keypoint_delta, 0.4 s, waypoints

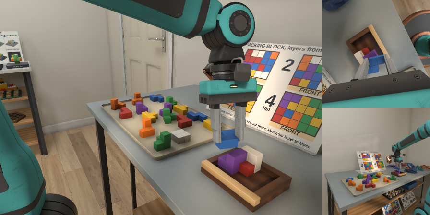R 145 222 415, 5 97 -24, -97 -1 -24, 43. Camera 321, 0 35 94, 100 0 0

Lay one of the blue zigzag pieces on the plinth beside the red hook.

R550505439504499516535499491
